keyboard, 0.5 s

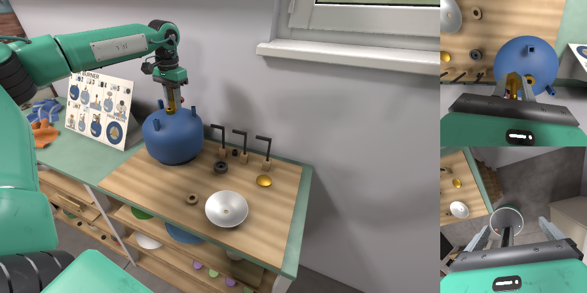R 391 139 194, 0 100 0, 88 0 -48, 110. L -158 316 640, 0 100 -1, -83 0 56, 29. Base. Head 29 38. Camera 573, 0 62 79, 100 0 0

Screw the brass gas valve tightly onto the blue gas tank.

L> a5 r8 w15 q10 x29
